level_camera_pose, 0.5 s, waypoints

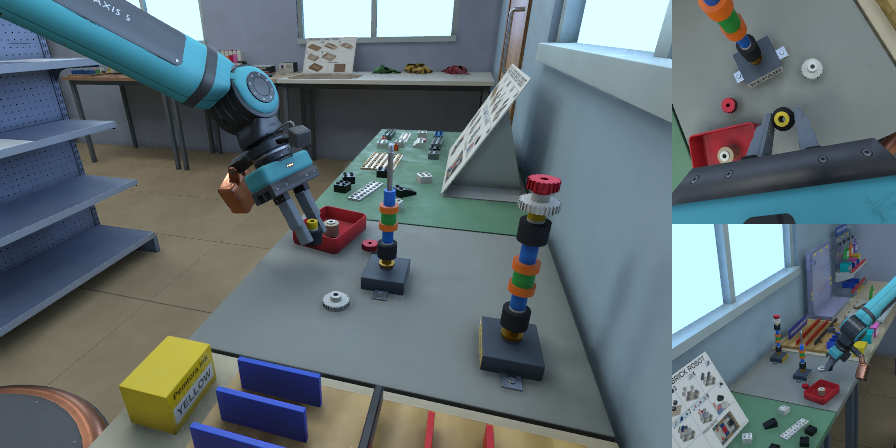R -44 281 569, 43 86 -27, -53 0 -85, 28. Camera 351, -1 43 90, 100 2 0
R489570392543586473447500415028

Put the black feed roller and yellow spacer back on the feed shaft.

R513525385543586472447500415024
